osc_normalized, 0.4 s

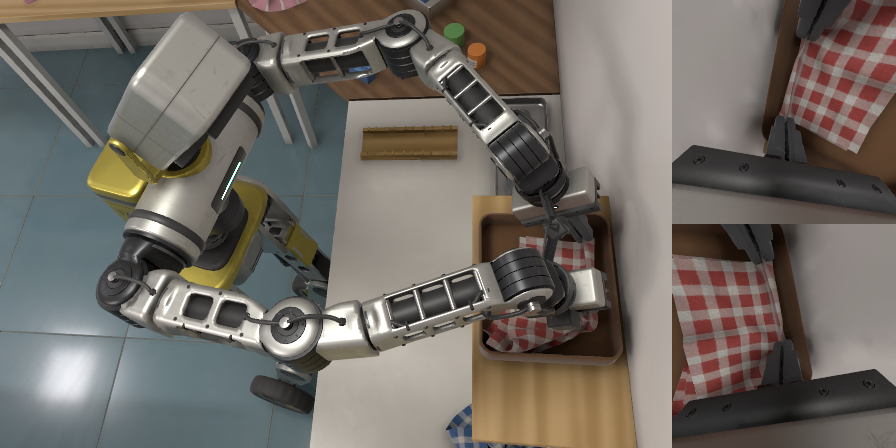R 689 -27 348, 46 28 -84, 83 20 52, 2. L 662 86 350, 54 -2 -84, -83 -21 -52, 2. Base. Camera 592 -376 1222, -30 38 -88, 92 34 -17

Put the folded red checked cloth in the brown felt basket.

[-0.003, -0.020, -0.072, -0.008, 0.035, 0.003, 1.00, -0.001, -0.020, -0.074, -0.010, 0.031, -0.001, 1.00, 0.000, 0.000, 0.000]
